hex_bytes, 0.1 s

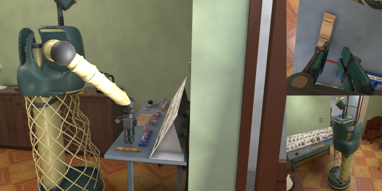R -98 617 1384, 0 100 0, 21 0 98, 29. Base. Camera 675, -1 24 97, 100 2 0

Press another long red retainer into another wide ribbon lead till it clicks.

7DD9387EA800800800D20800800800
